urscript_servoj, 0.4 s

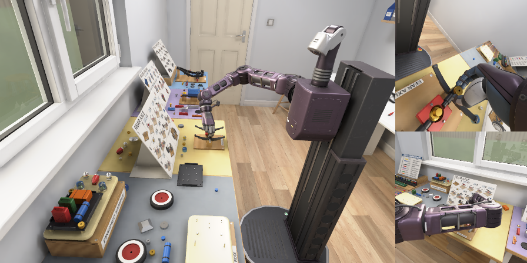R joints 89 51 -109 88 130 -62 -86, 460 -172 92, 0 0 -100, -28 96 0, 20, tips 13 23 104, 20 56 105, 5 56 105, -9 33 55, -18 33 49. Torso joints 609. Base. Camera 489 914 734, 3 -86 -50, -100 -5 3
servoj([1.5553, 0.8940, -1.8977, 1.5381, 2.2627, -1.0826, -1.4924])
rq_move(192)
set_thumb([0.013, 0.023, 0.104])
set_index([0.020, 0.056, 0.105])
set_middle([0.005, 0.056, 0.105])
set_ring([-0.009, 0.033, 0.055])
set_little([-0.018, 0.033, 0.049])
set_torso([0.609])
set_base([0.000, 0.000, 0.0000])

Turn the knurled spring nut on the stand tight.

servoj([1.5199, 0.8301, -1.8697, 1.4516, 2.2582, -1.2096, -1.6589])
rq_move(253)
set_thumb([0.014, 0.032, 0.103])
set_index([0.019, 0.051, 0.104])
set_middle([0.005, 0.051, 0.104])
set_ring([-0.009, 0.034, 0.053])
set_little([-0.018, 0.033, 0.048])
set_torso([0.617])
set_base([0.000, 0.000, -0.0001])
